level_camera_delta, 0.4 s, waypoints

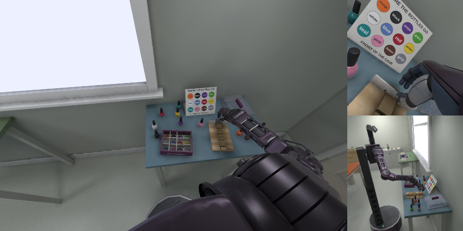R 279 655 468, 0 100 8, 3 -8 100, 14, tips 13 26 104, 20 53 105, 5 53 105, -8 34 55, -18 33 50. Base. Camera 718, 0 80 60, 100 0 0

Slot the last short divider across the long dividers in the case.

R501526501501500500501t500500500i500499500m500499500r500500499l500500500
